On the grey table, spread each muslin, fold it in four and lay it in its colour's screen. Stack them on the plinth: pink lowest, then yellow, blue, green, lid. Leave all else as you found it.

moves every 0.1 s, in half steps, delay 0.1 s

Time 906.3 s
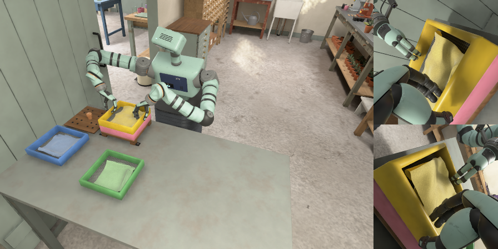C539 R402684507489594468594500467025t512520604i517558605m503558605e364640596 L448684491489594469594501467026t513480604i518441605m503441606e537677487

R502464501 L502466501499500502500
R503470503 L502472501
R503478503 L503480503
L503488503
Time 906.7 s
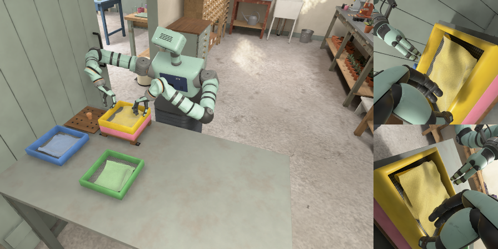C539 R401677507489594468594500467025t512520604i517558605m503558605e364639596 L448677491488594469594501467026t513480604i518441605m503441606e536671486

L502494501498500499500
L502496501
L503496503500500500500
R503496500 L503496500
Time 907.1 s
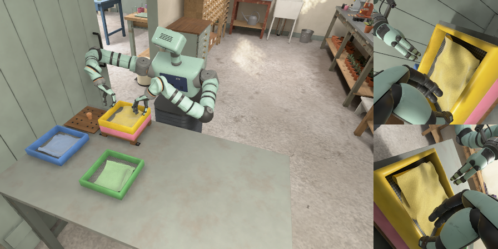C539 R401676507489594468594500467025t512520604i517558605m503558605e364639596 L448676491489594468594500467026t513480604i518441605m503441606e536671485

R503492484499498502500 L504494488500498500500
R502490468499494504500 L506492477499494502500
R502488450499492507500 L506488464496492502500
R503484436497492510500 L507486454496490502500
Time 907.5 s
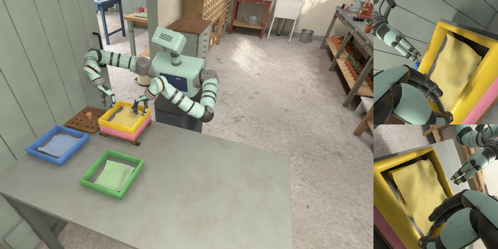C539 R401675502488594468595502469025t512520604i517558605m503558605e365640588 L448675487489594467595500470026t513480604i518441605m503441606e537670485

R504486431497490510500 L509486451496488502500e500500500
R506488433496490512500 L508488452494488501500
R507498434496492512500e524504426 L509498454494488501500
R509506435496492512500e527506429 L512508453494488501500
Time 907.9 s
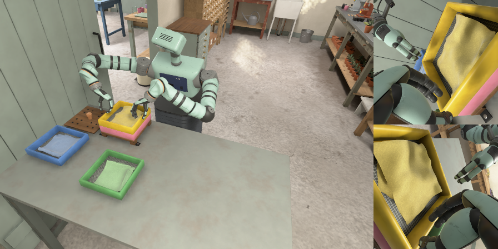C539 R401673487483592465597509477025t512520604i517558605m503558605e368641572 L449673476492593463598500478026t513480604i518441605m503441606e538669485

R510510434496490512500e530510431 L512512453496490502500
R511512432496490512500 L511512452496490502500
R511512432494492513500 L511512452494488501500
R510512434494492513500 L511512455494488501500
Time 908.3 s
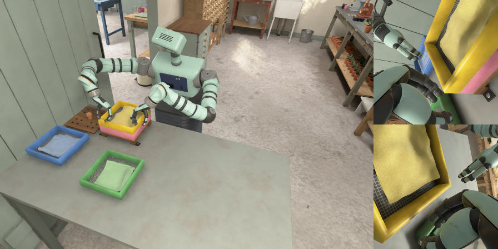C539 R403676471479590462597516484025t512520604i517558605m503558605e375643558 L451677464494592460599500486026t513480604i518441605m503441606e539672485

R509512435494490511500 L511510455494488501500
R509512435494490511500 L512510453494488501500
R510510434494492513500 L509512454494488501500
R509510435494492513500 L510512456496490502500
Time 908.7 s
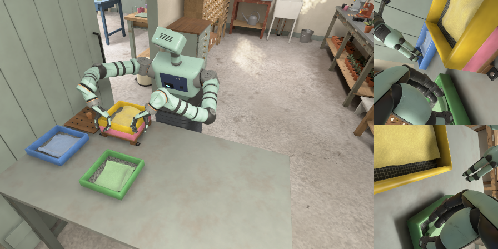C539 R404679458475588459597522490025t512520604i517558605m503558605e383646547 L453679455497590457600500494026t513480604i518441605m503441606e540673485

R508508449495494509500 L509508466497492500500
R508504468495496506500 L506504477497494500500
R504500485496498505500 L503500490497496500500
hold
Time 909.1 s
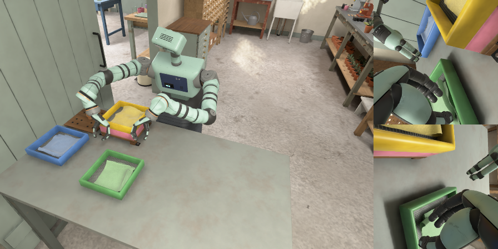C539 R406682446472585455596529494025t512520604i517558605m503558605e396647536 L455682446500589455600500501026t513480604i518441605m503441606e540674486

hold
hold
hold
hold
L500496503
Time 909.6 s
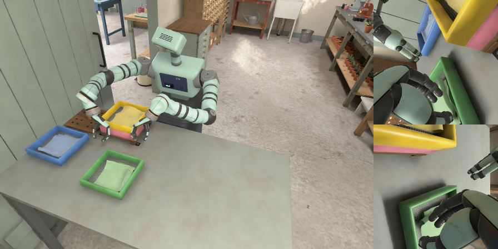C539 R405682445471584455595529494025t512520604i517558605m503558605e396647536 L455682446500589455600500501026t513480604i518441605m503441606e540674486

L499496504
hold
hold
hold
Le501490498
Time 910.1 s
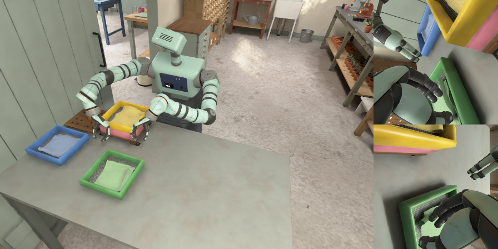C539 R405682445471584455595529494025t512520604i517558605m503558605e396647536 L455682446500589455600500501026t513480604i518441605m503441606e540674486

L500496503e518462491
Le527438489
Le528430491
Le521428496
